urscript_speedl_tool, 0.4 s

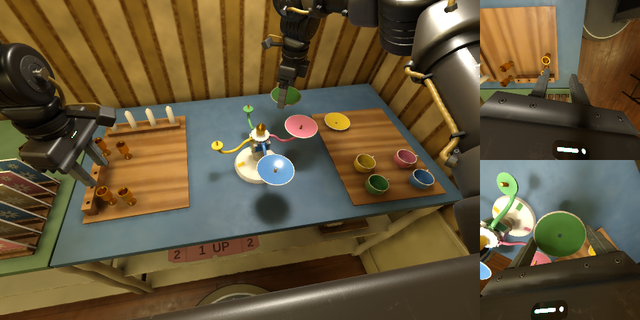R 143 436 577, 0 100 1, 40 -1 92, 93. L -288 367 245, 0 100 0, -8 0 -100, 38. Base. Camera 1378, 0 80 60, 100 0 0

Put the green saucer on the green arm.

speedl(in_tool([0.092, -0.125, -0.043, 0.02, 0.01, -0.33]), a=5) # right
rq_move(63) # right
speedl(in_tool([0.000, 0.000, 0.000, 0.00, 0.00, 0.00]), a=5) # left
rq_move(166) # left
set_base([0.000, 0.000, 0.000])
